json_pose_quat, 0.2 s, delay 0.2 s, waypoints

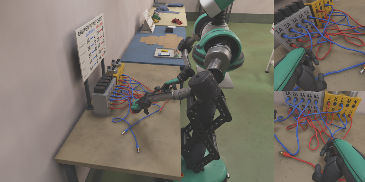R 242 5 48, 14 47 -87, 96 -27 1, 14, tips 17 27 107, 17 67 108, 6 44 74, -10 41 63, -21 39 59. L 377 230 61, -19 -29 -94, -84 55 0, 13, tips 18 -28 106, 17 -67 108, 6 -43 74, -10 -40 66, -22 -39 60. Base. Camera 231 1204 818, 16 -84 -53, -98 -18 0
{"right": {"position": [0.242, 0.005, 0.048], "rotation": [0.151, -0.770, -0.586, -0.204], "gripper": 0.014, "thumb": [0.017, 0.027, 0.107], "index": [0.017, 0.067, 0.108], "middle": [0.006, 0.044, 0.074], "ring": [-0.010, 0.041, 0.063], "little": [-0.021, 0.039, 0.059]}, "left": {"position": [0.377, 0.230, 0.061], "rotation": [0.153, 0.468, -0.867, 0.083], "gripper": 0.013, "thumb": [0.018, -0.028, 0.106], "index": [0.017, -0.067, 0.108], "middle": [0.006, -0.043, 0.074], "ring": [-0.010, -0.040, 0.066], "little": [-0.022, -0.039, 0.060]}, "base": [0.000, 0.000, 0.000]}

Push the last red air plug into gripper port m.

{"right": {"position": [0.235, 0.005, 0.031], "rotation": [0.147, -0.771, -0.586, -0.201], "gripper": 0.013, "thumb": [0.017, 0.027, 0.106], "ring": [-0.010, 0.041, 0.066]}, "left": {"position": [0.377, 0.230, 0.062], "rotation": [0.150, 0.470, -0.866, 0.085], "gripper": 0.014, "middle": [0.006, -0.043, 0.075], "little": [-0.021, -0.040, 0.059]}, "base": [0.000, -0.001, 0.000]}
